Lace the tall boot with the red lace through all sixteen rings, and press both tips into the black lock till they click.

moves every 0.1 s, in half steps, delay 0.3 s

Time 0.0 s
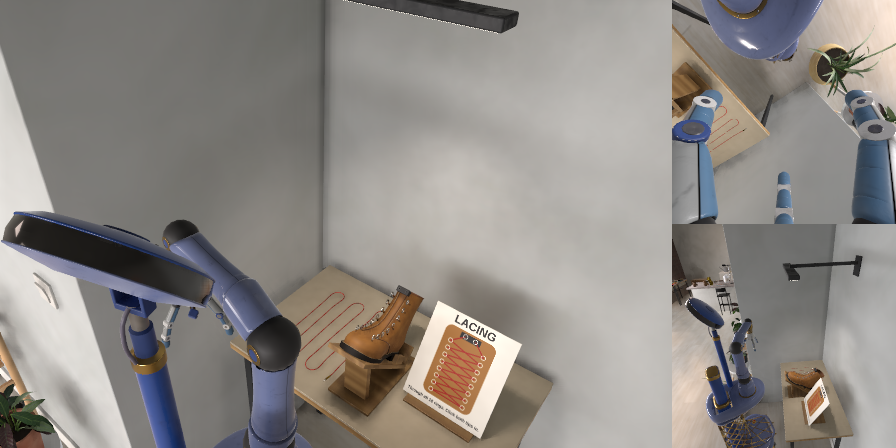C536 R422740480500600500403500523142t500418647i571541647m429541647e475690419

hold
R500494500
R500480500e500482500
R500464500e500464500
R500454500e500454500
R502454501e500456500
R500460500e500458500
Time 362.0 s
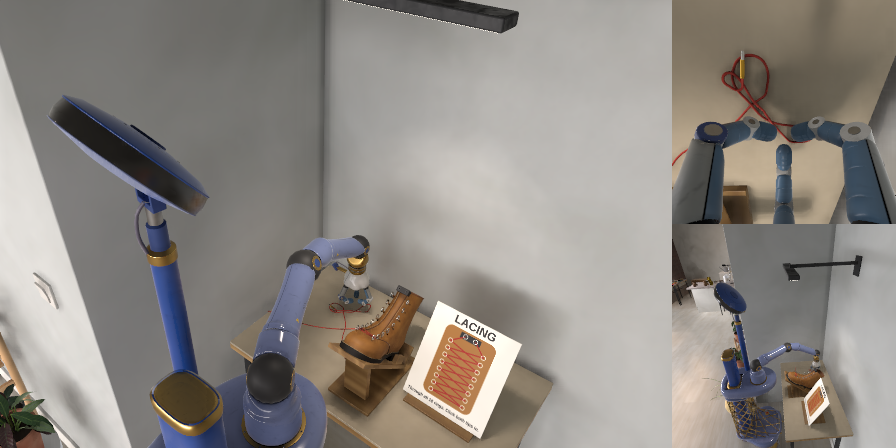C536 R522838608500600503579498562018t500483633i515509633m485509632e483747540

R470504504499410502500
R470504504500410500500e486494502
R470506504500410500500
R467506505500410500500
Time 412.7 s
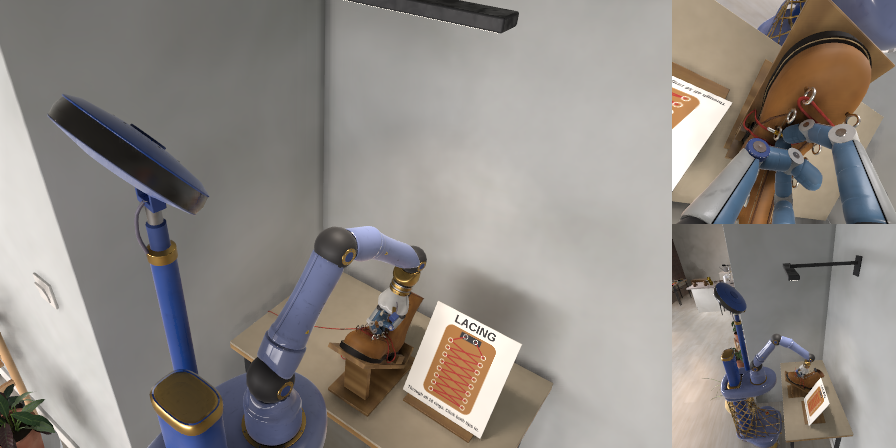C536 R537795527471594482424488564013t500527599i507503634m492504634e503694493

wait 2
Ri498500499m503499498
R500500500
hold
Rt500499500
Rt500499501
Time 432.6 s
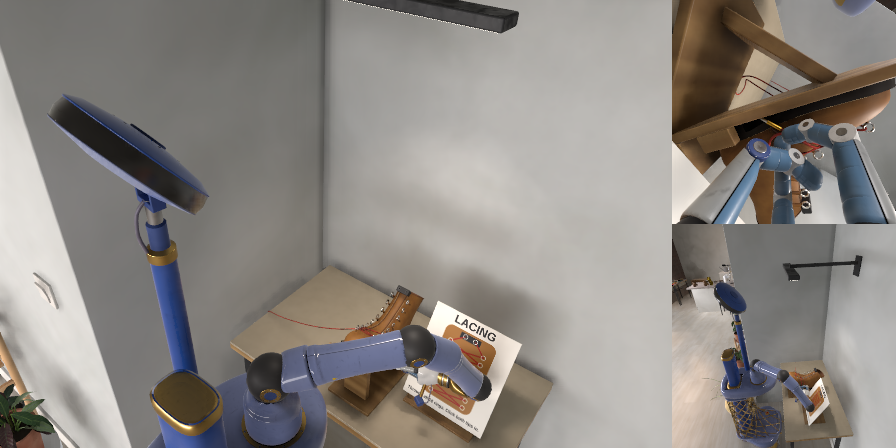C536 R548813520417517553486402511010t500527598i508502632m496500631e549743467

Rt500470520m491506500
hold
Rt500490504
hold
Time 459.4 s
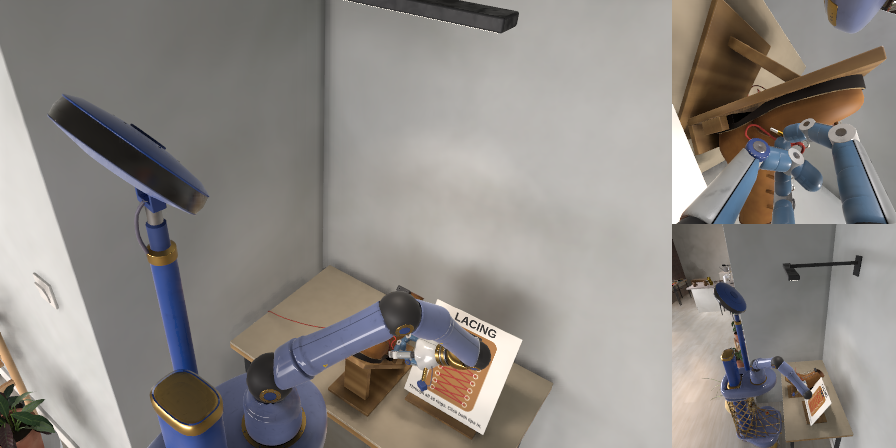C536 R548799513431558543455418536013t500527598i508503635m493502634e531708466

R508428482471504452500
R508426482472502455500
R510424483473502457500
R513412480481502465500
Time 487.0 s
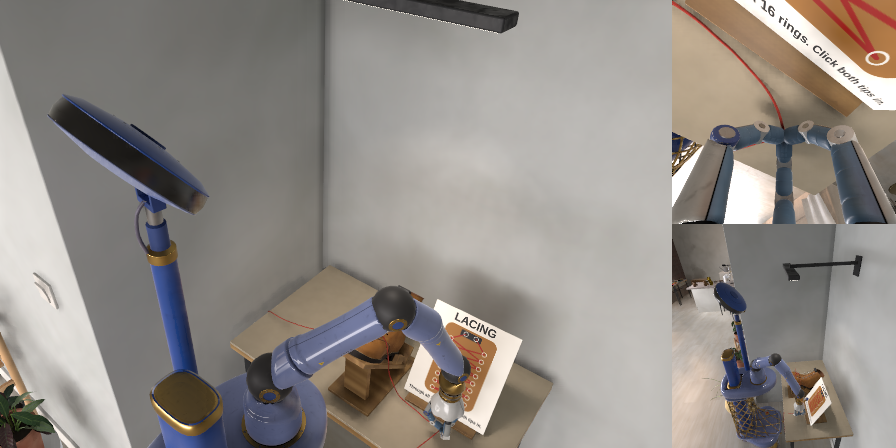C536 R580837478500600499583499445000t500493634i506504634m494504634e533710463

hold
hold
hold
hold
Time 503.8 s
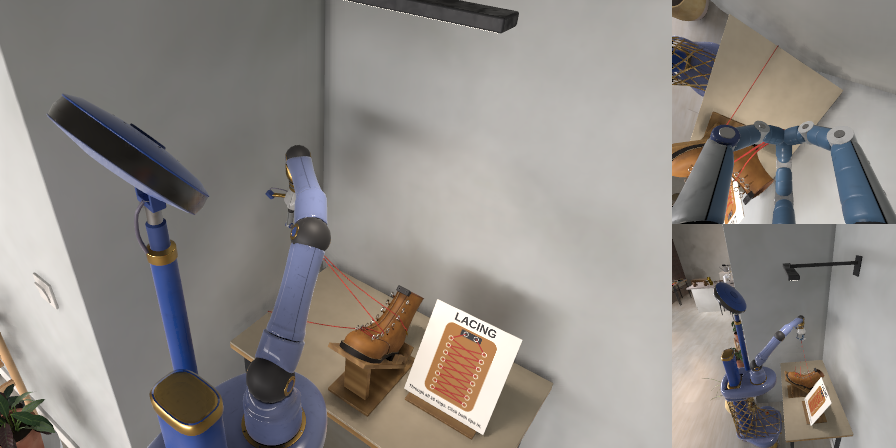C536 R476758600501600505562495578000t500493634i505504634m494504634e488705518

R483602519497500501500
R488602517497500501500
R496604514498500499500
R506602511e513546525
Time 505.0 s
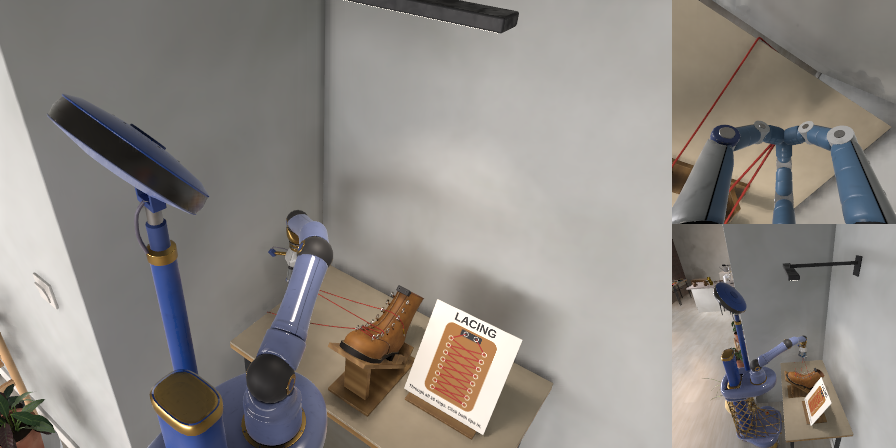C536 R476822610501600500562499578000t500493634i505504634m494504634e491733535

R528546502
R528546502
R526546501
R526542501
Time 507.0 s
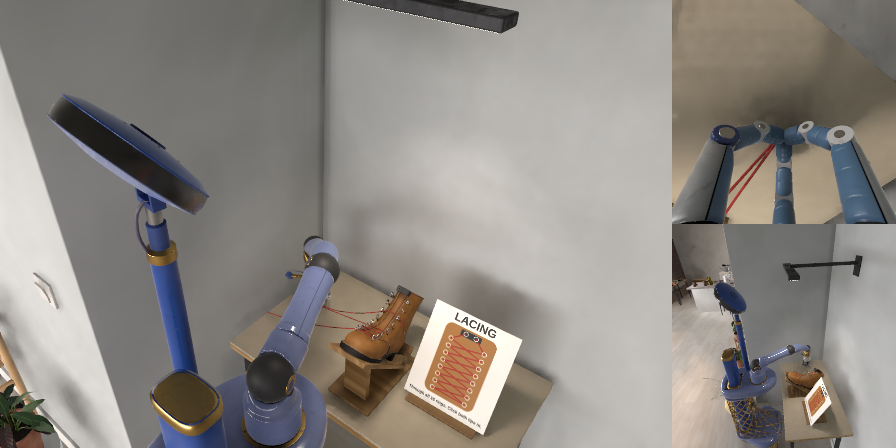C536 R489843610501600501562499578000t500493634i505504634m494504634e495746537

hold
hold
hold
hold
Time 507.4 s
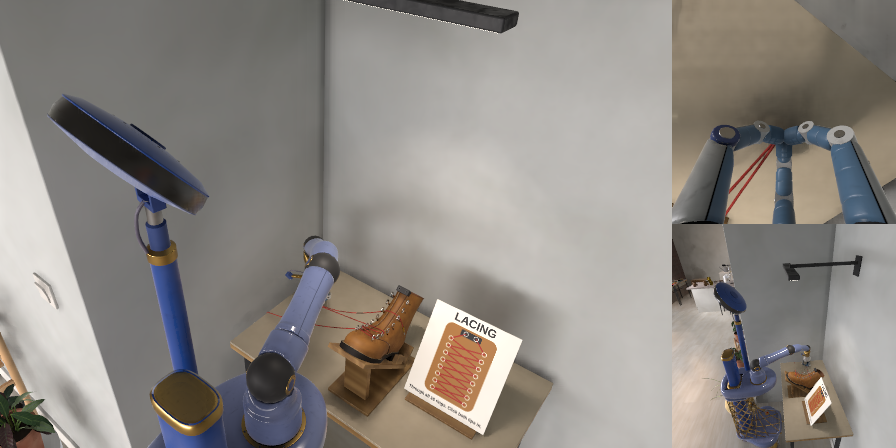C536 R489843610501600501562499578000t500493634i505504634m494504634e495746537

hold
hold
hold
hold
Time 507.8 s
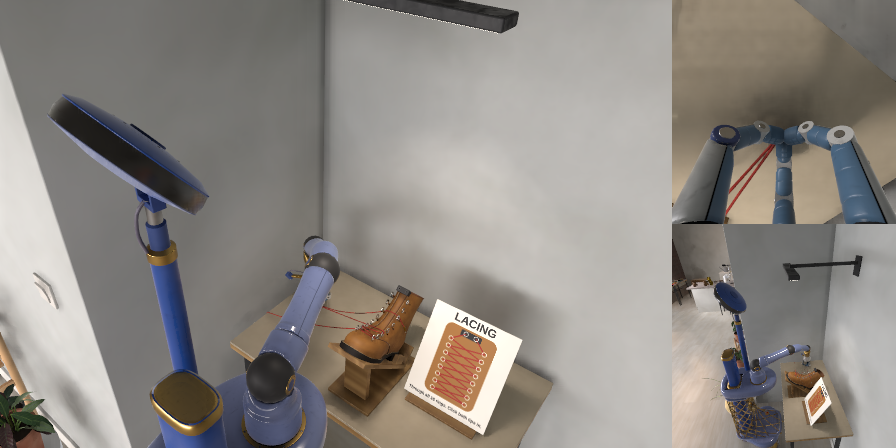C536 R489843610501600501562499578000t500493634i505504634m494504634e495746537

hold
hold
hold
hold
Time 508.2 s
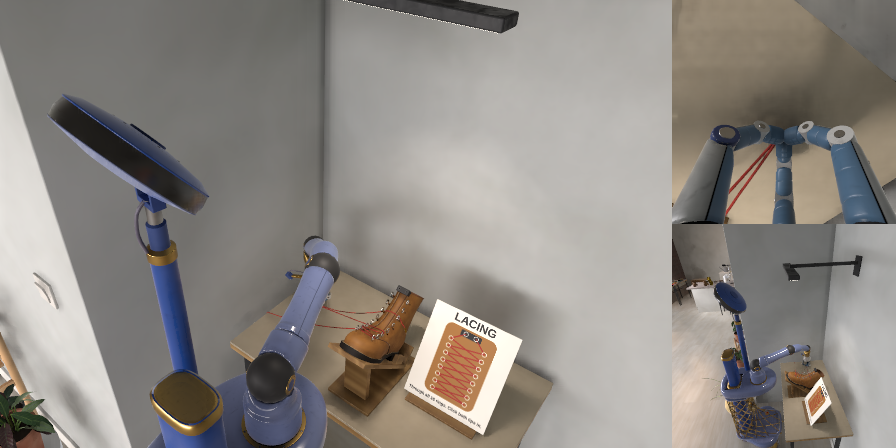C536 R489843610501600501562499578000t500493634i505504634m494504634e495746537

hold
hold
hold
hold
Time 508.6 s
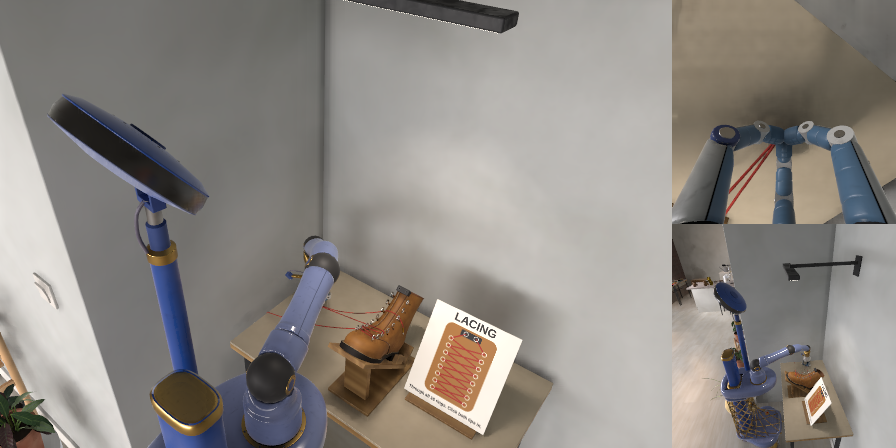C536 R489843610501600501562499578000t500493634i505504634m494504634e495746537

hold
hold
hold
hold
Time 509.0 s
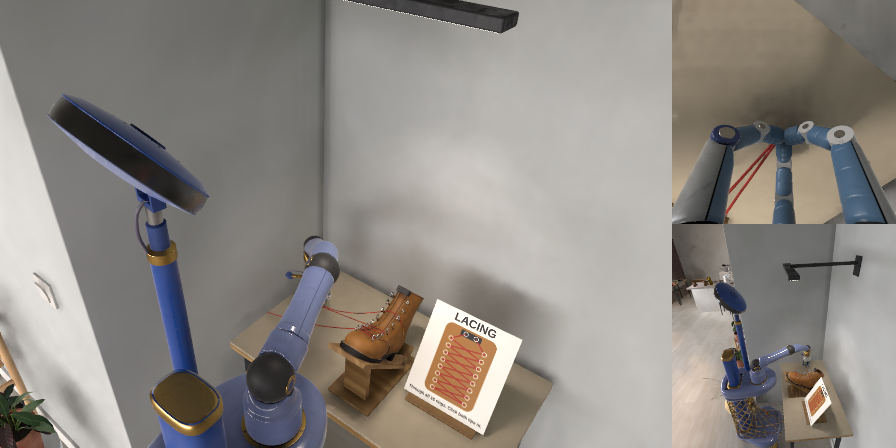C536 R489843610501600501562499578000t500493634i505504634m494504634e495746537

hold
hold
hold
hold
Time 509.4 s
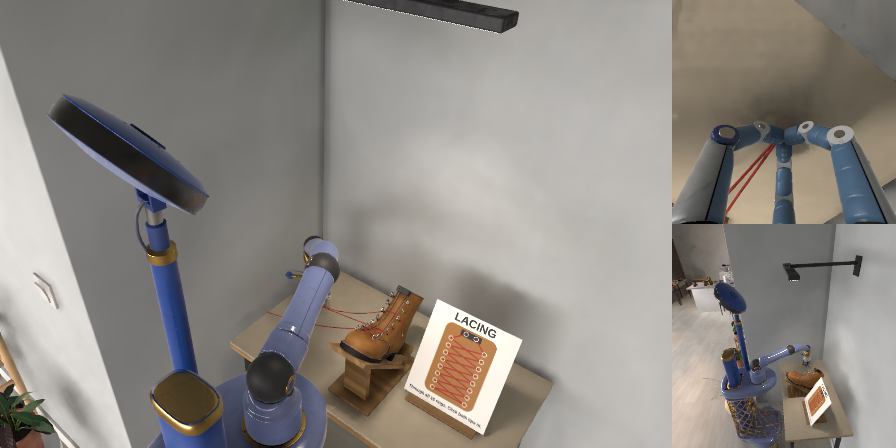C536 R489843610501600501562499578000t500493634i505504634m494504634e495746537

hold
R489476500e506490496
R476450500e501472494
R465424500e488452492
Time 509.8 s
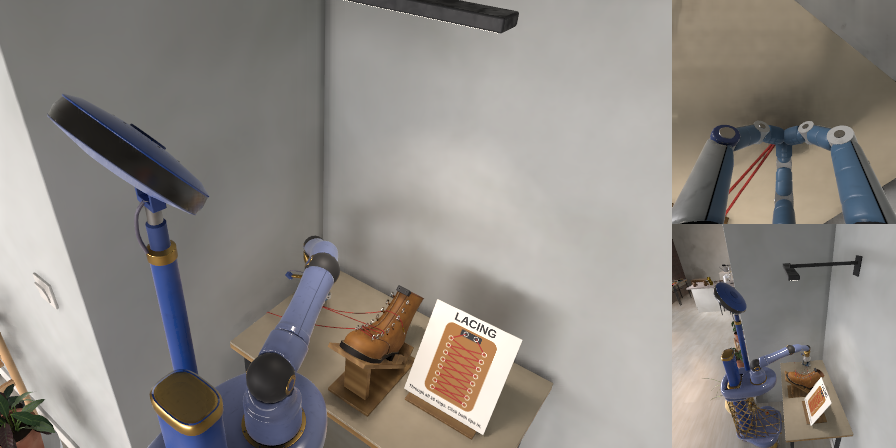C536 R489843610501600501562499578000t500493634i505504634m494504634e495746537

R459410499
R458400496
R462398492
R467396485
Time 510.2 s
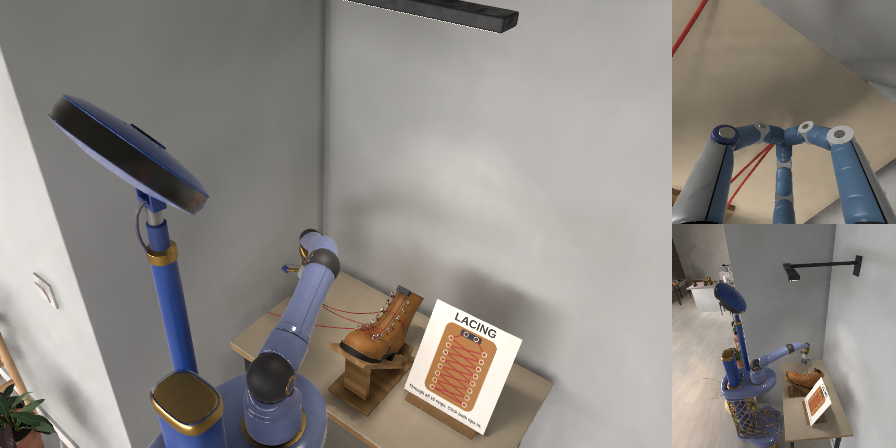C536 R483831610501600501562499578000t500493634i505504634m494504634e493737535

R474396480
R478394475
R479394473497500501500e496448470
R481392474
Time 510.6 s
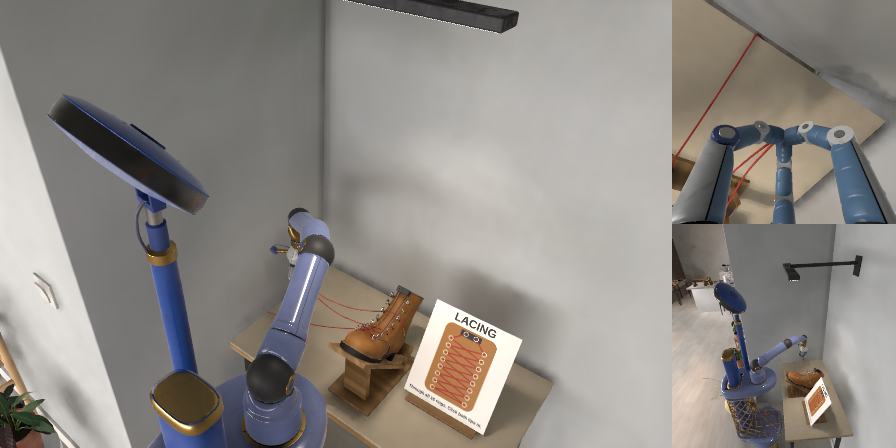C536 R475810608501600501562498578000t500493634i505504634m494504634e490723530

R484394473
R488394468
R497394463500500500500
R505396459502500501500
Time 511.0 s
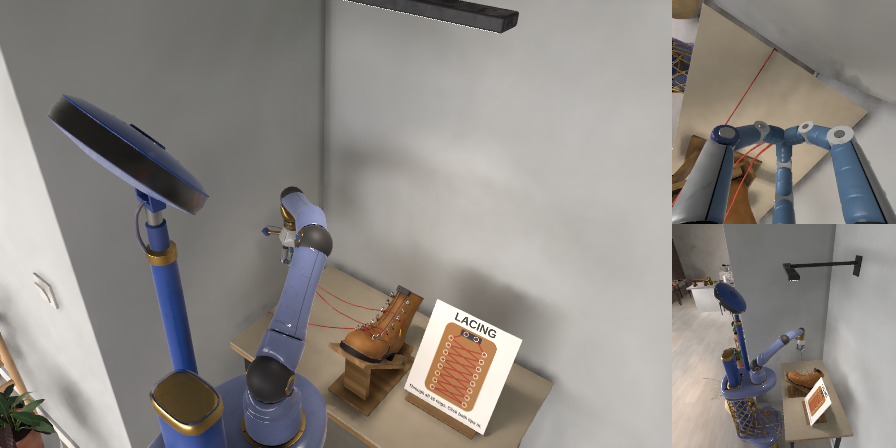C536 R470784602501600501562499578000t500493634i505504634m494504634e489711523

R511400457502500501500
R516400455502500501500e503458449
R518398455502500501500e502462451
R519400454502500501500e498464451
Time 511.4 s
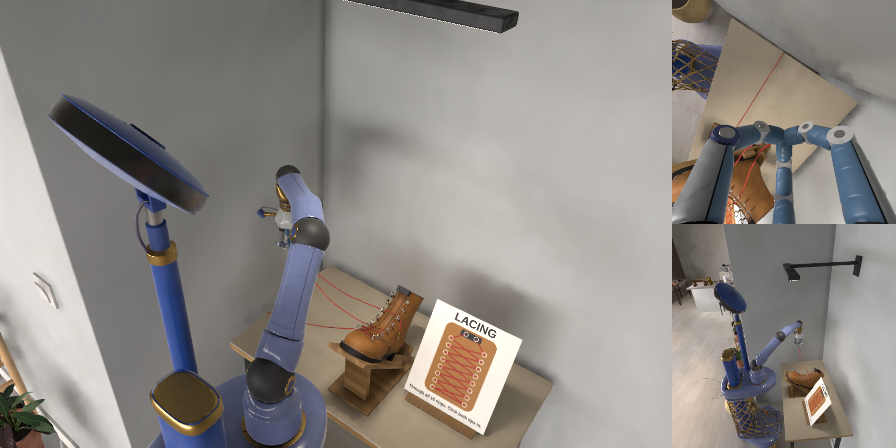C536 R470765594501600503562497578000t500493634i505504634m494504634e487700512

R519402452503502499500e494466451
R527408449505506498500
R537410442510508498500
R546416437512512499500
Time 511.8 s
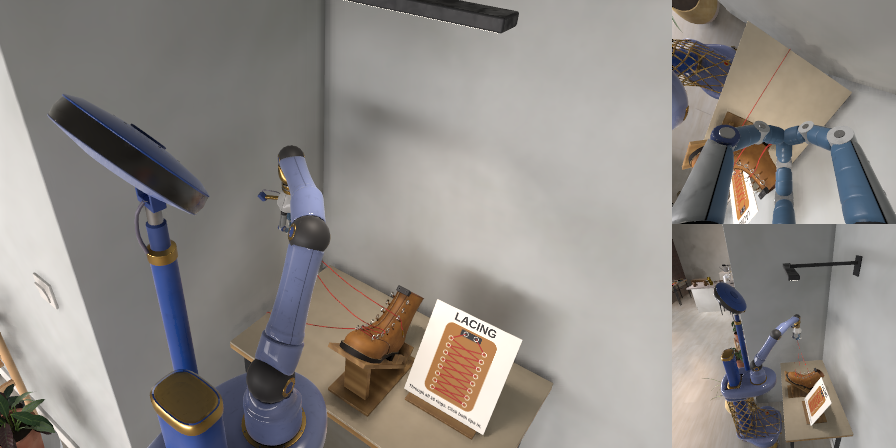C536 R474744584501600506562495578000t500493634i505504634m494504634e487691500

R550420437514512498500
R552424438514514498500
R553424436514514498500
R554430439512514497500
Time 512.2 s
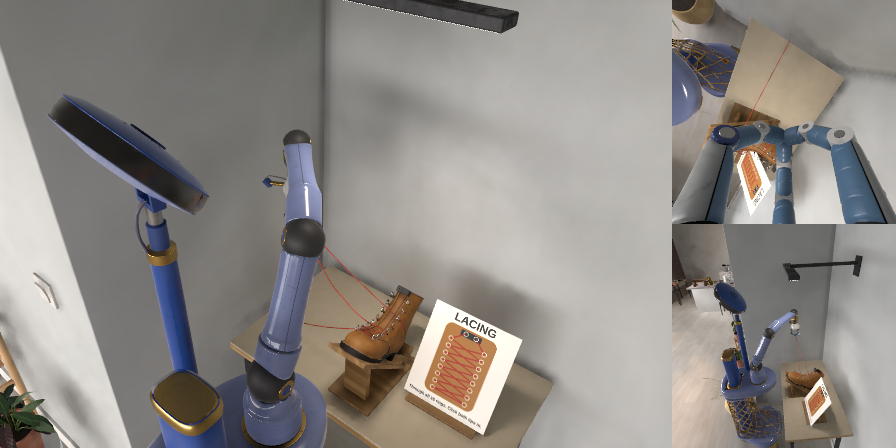C536 R481725572503599514567488573000t500493634i505504634m494504634e482682483

R554440443512512497500
R553454451509510495500
R550462457507512494500
R550470463505512494500
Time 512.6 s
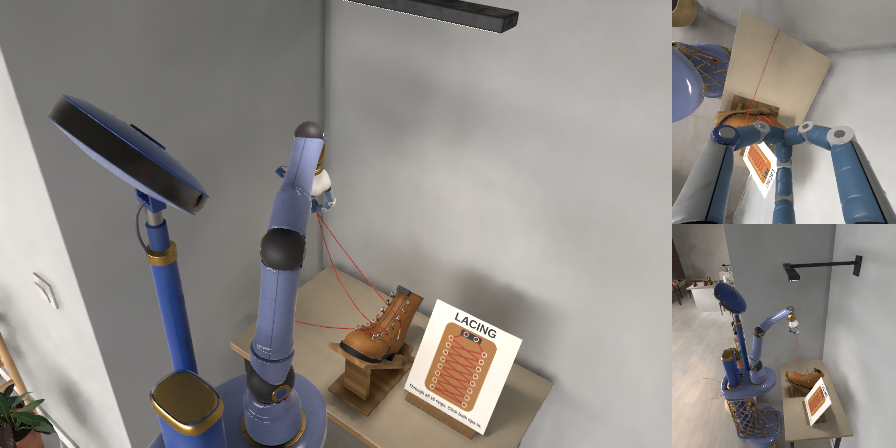C536 R492710559506597524573479565000t500493634i505504634m494504634e472678469

R552472462506510492500
R552474462506510492500
R552474462505510494500
R552474462505510494500
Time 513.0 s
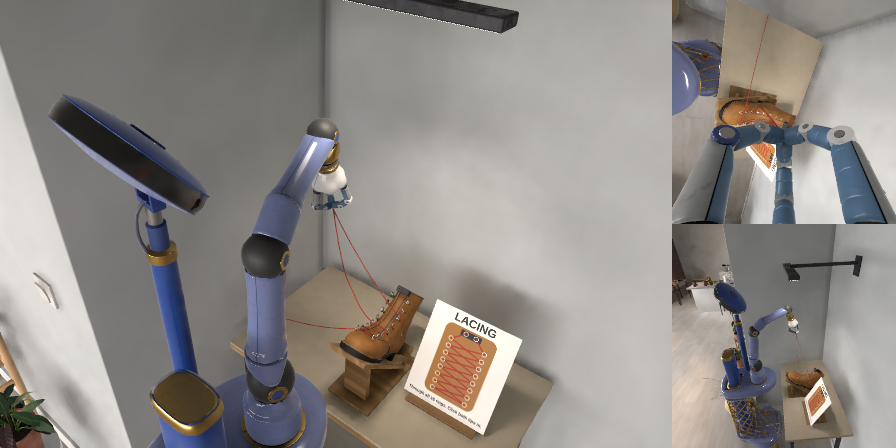C536 R504701550513595530577471556000t500493634i505504634m494504634e466678465

R551474464506510492500
R543476467505510494500
R534482474504508495500
R520492485
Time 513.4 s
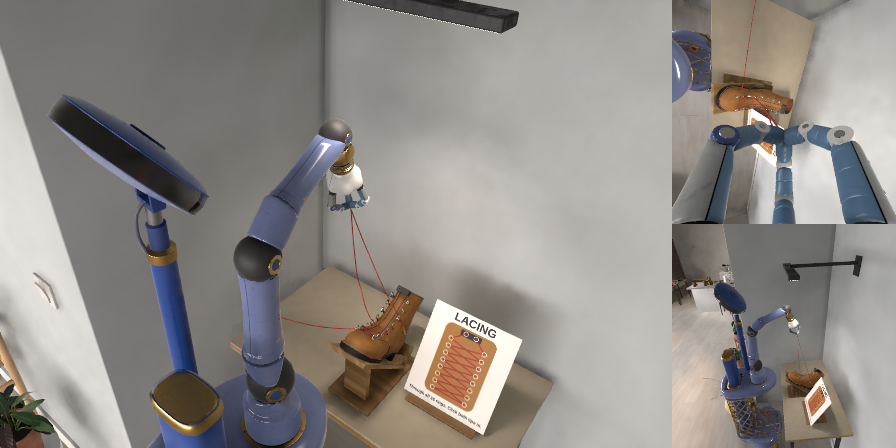C536 R514696542519593532580466550000t500493634i505504634m494504634e463678463

R506498496
hold
hold
hold
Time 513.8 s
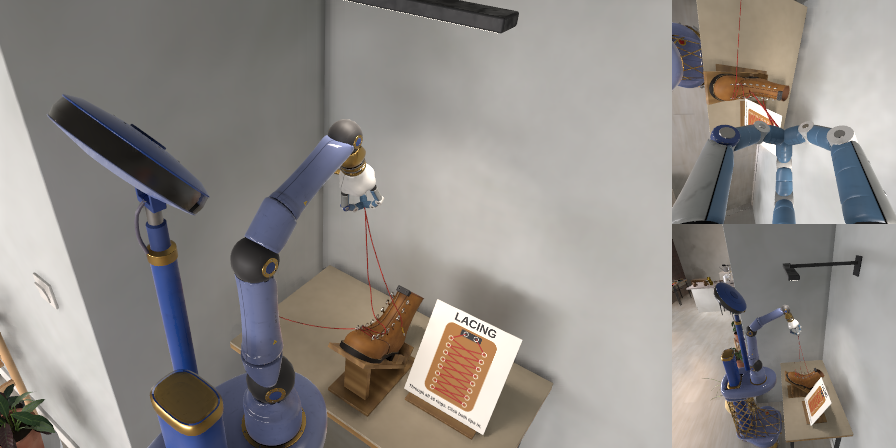C536 R520693538523591534581463546000t500493634i505504634m494504634e462678463

hold
hold
hold
hold
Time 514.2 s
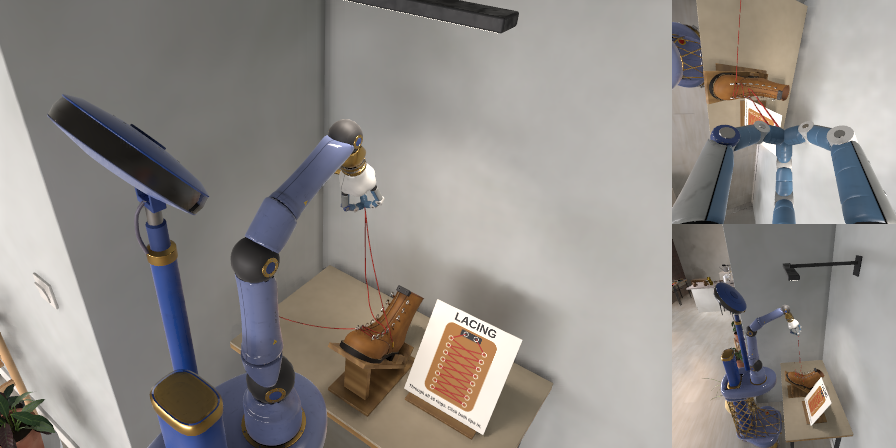C536 R520693538523591534581463546000t500493634i505504634m494504634e462678463

hold
hold
hold
hold
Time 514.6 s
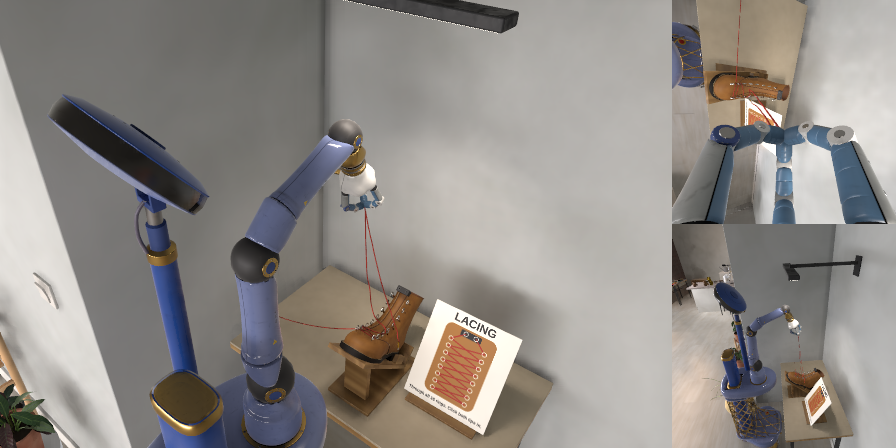C536 R520693538523591534581463546000t500493634i505504634m494504634e462678463

hold
hold
hold
hold
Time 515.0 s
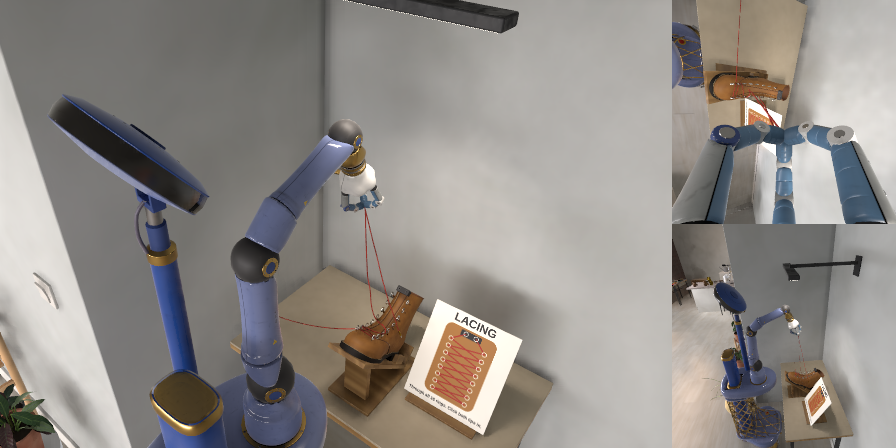C536 R520693538523591534581463546000t500493634i505504634m494504634e462678463

hold
hold
hold
hold
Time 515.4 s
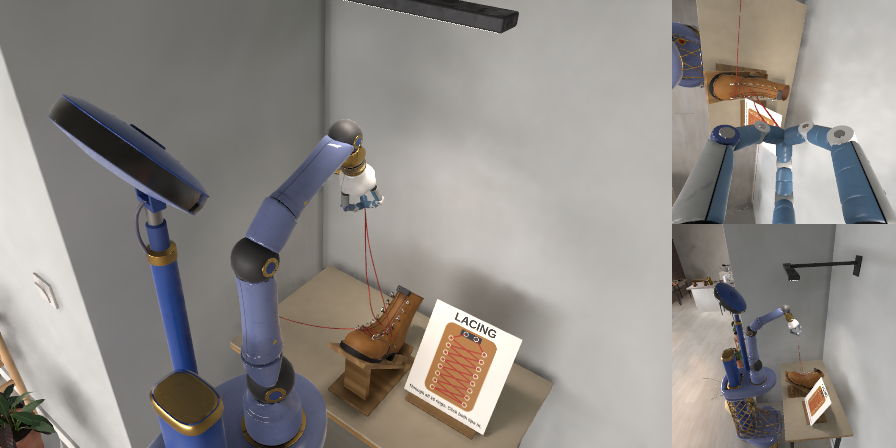C536 R520693538523591534581463546000t500493634i505504634m494504634e462678463

hold
hold
hold
hold
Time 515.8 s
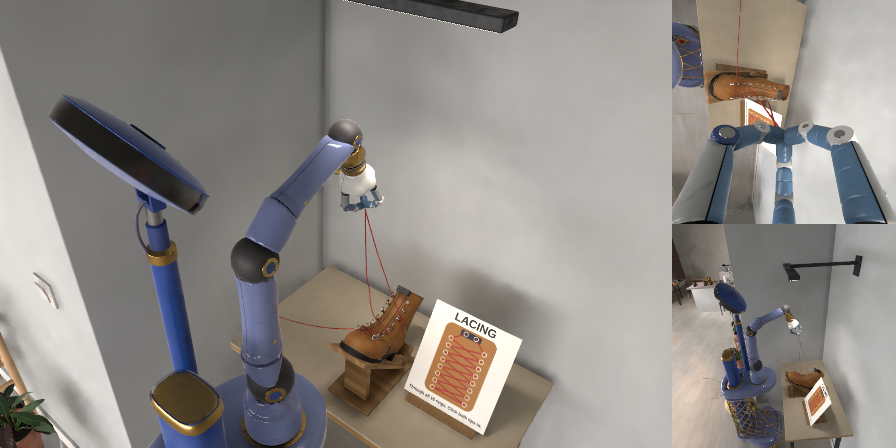C536 R520693538523591534581463546000t500493634i505504634m494504634e462678463

hold
hold
hold
hold
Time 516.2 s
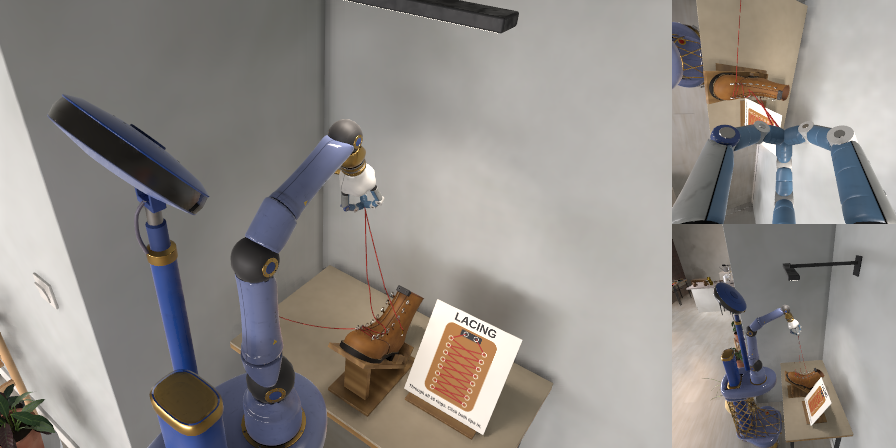C536 R520693538523591534581463546000t500493634i505504634m494504634e462678463

hold
hold
hold
hold
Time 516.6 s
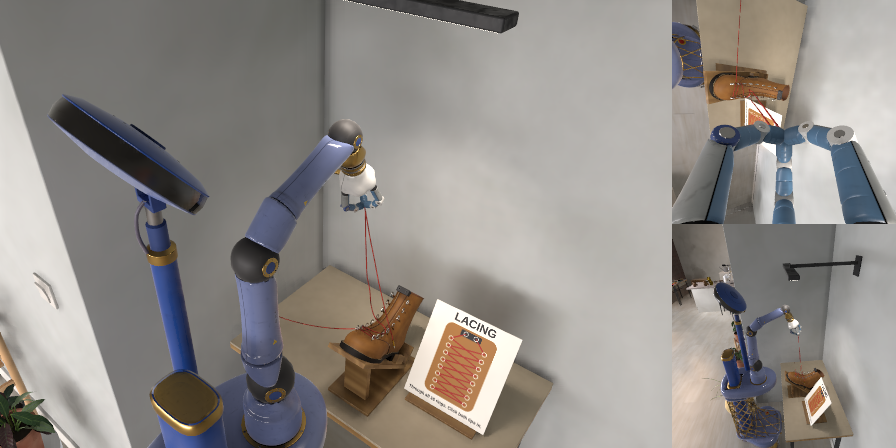C536 R520693538523591534581463546000t500493634i505504634m494504634e462678463

hold
hold
hold
hold
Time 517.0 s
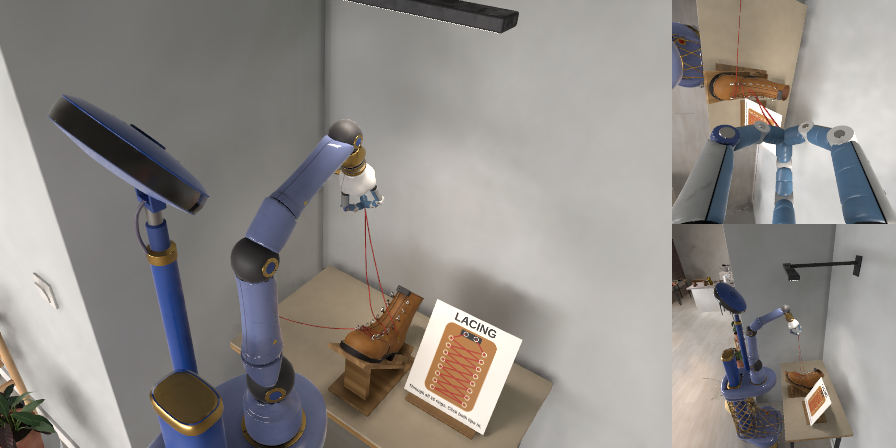C536 R520693538523591534581463546000t500493634i505504634m494504634e462678463

hold
hold
hold
hold
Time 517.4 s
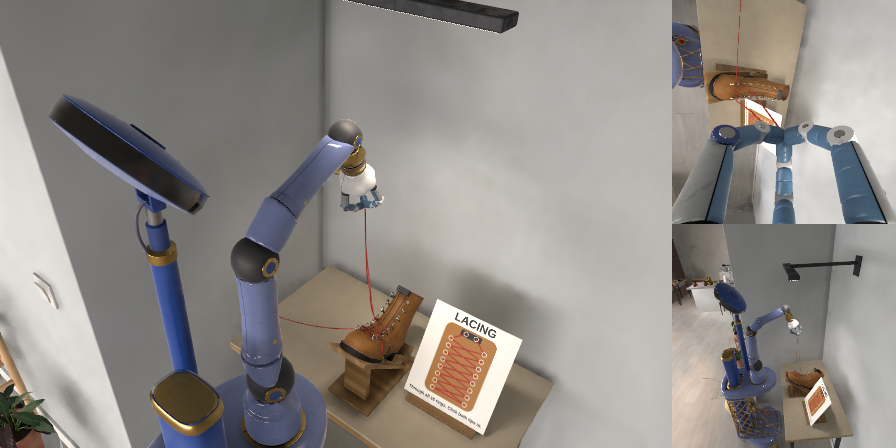C536 R520693538523591534581463546000t500493634i505504634m494504634e462678463

hold
hold
hold
hold
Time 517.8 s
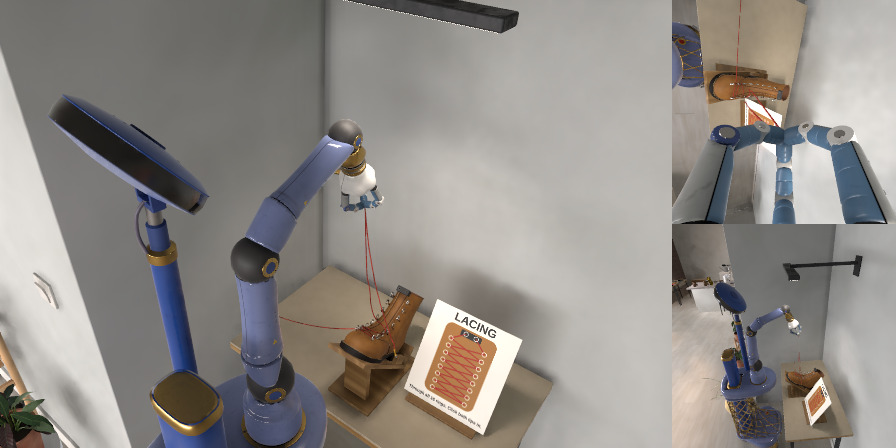C536 R520693538523591534581463546000t500493634i505504634m494504634e462678463

hold
hold
hold
hold
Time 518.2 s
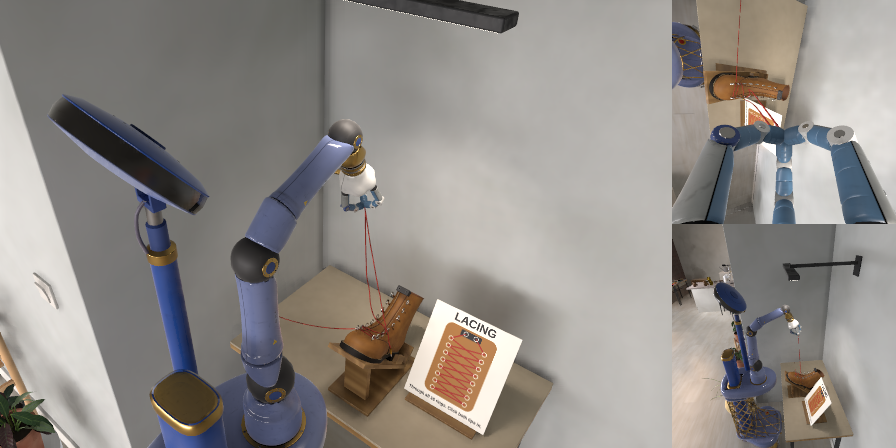C536 R520693538523591534581463546000t500493634i505504634m494504634e462678463

hold
hold
hold
hold
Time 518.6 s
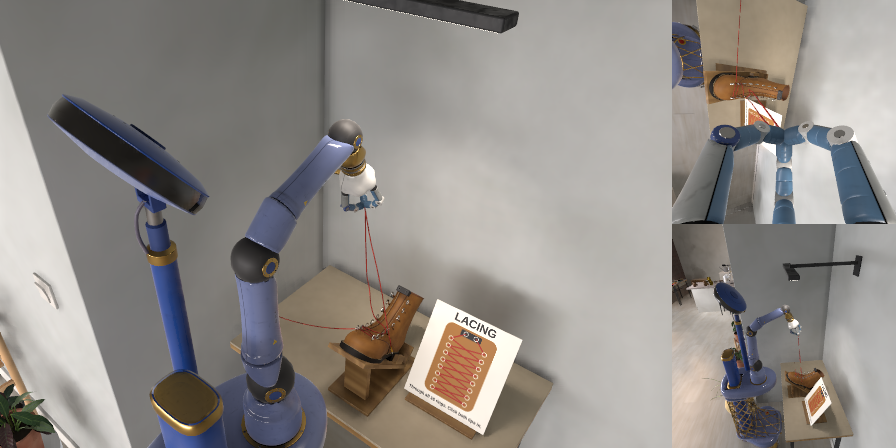C536 R520693538523591534581463546000t500493634i505504634m494504634e462678463

hold
hold
hold
hold
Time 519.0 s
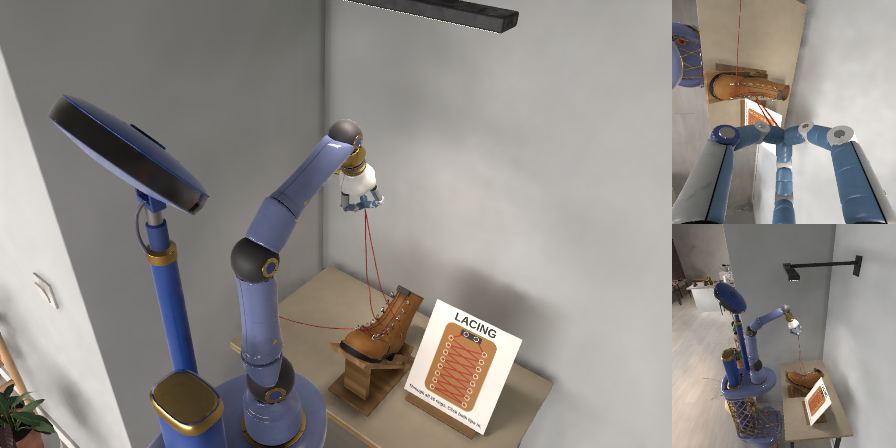C536 R520693538523591534581463546000t500493634i505504634m494504634e462678463

hold
hold
hold
hold
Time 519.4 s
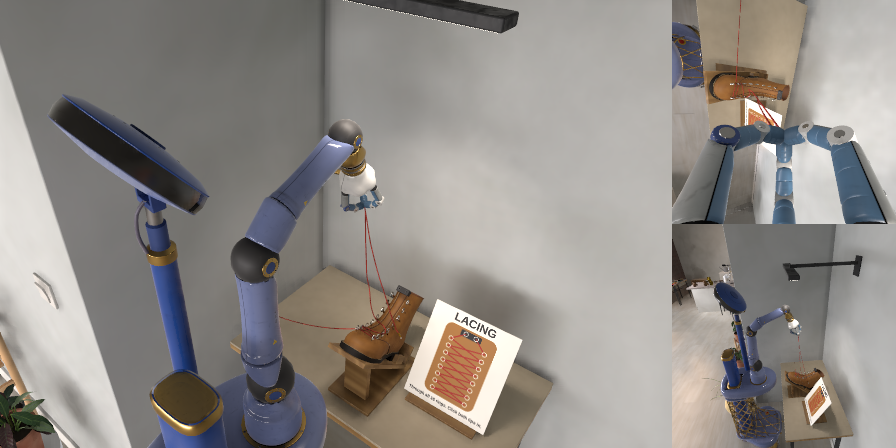C536 R520693538523591534581463546000t500493634i505504634m494504634e462678463

hold
hold
hold
hold
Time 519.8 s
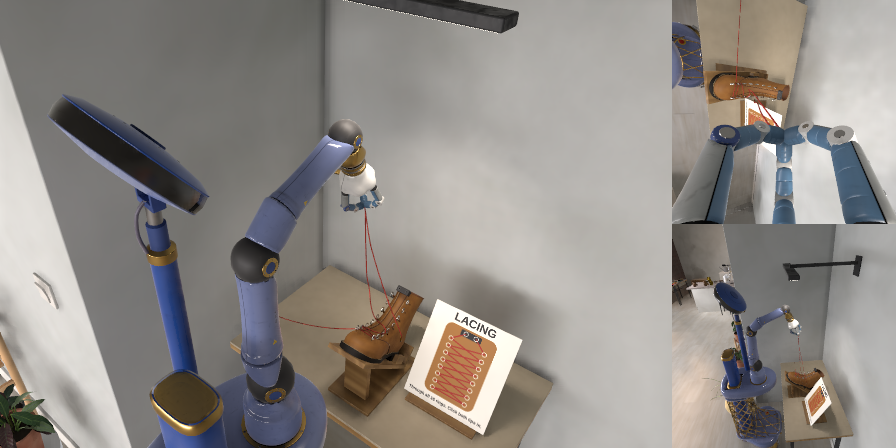C536 R520693538523591534581463546000t500493634i505504634m494504634e462678463

hold
hold
hold
hold
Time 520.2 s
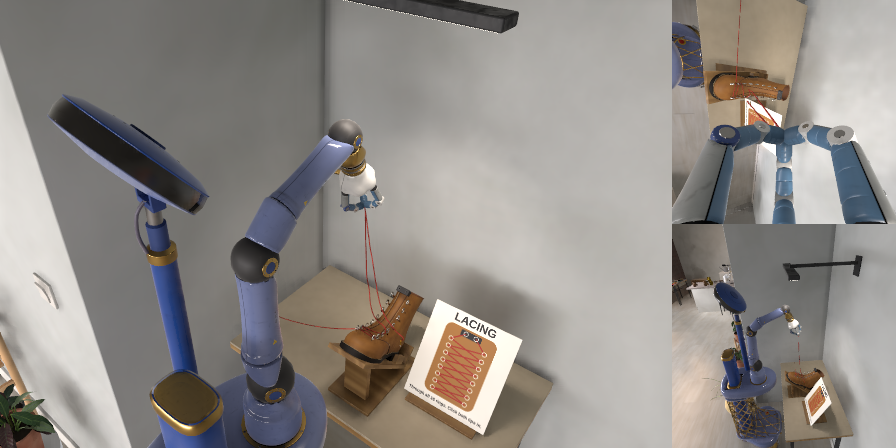C536 R520693538523591534581463546000t500493634i505504634m494504634e462678463

hold
hold
hold
hold
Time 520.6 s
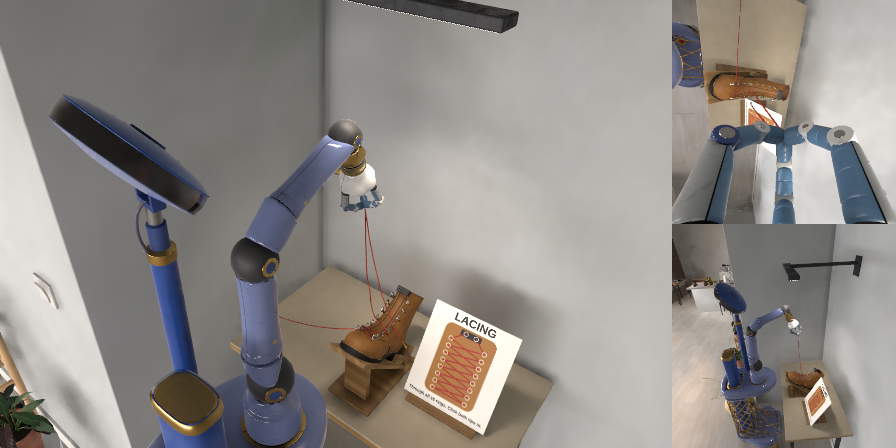C536 R520693538523591534581463546000t500493634i505504634m494504634e462678463

hold
hold
hold
hold
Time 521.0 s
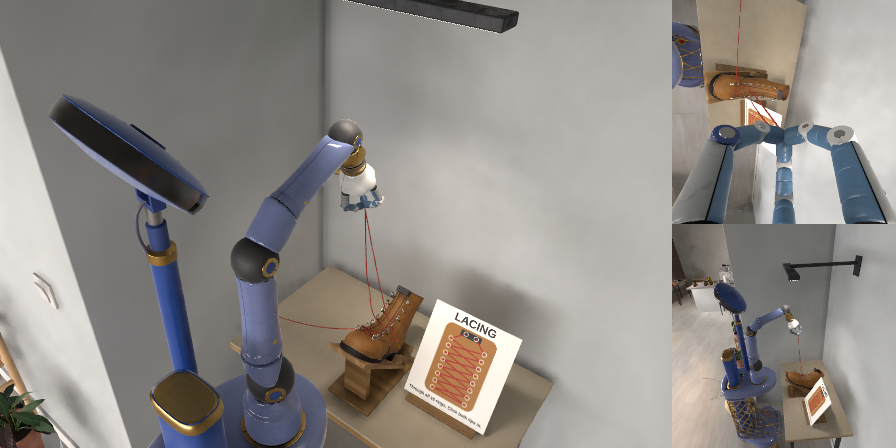C536 R520693538523591534581463546000t500493634i505504634m494504634e462678463

hold
hold
hold
hold
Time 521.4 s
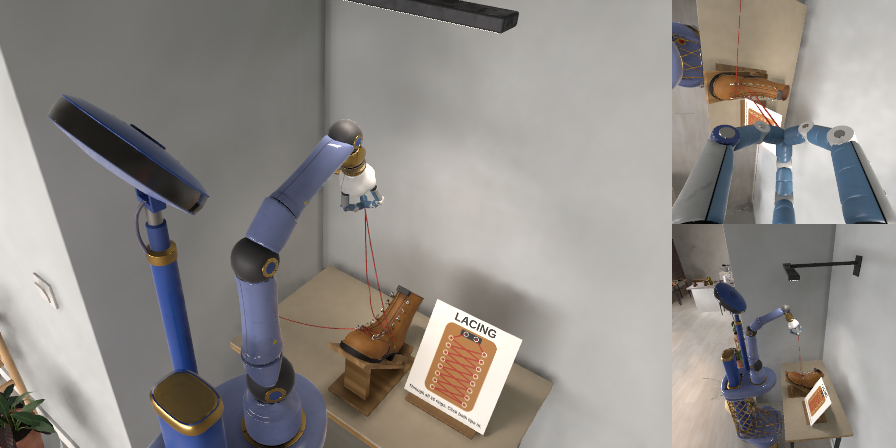C536 R520693538523591534581463546000t500493634i505504634m494504634e462678463

hold
hold
hold
hold
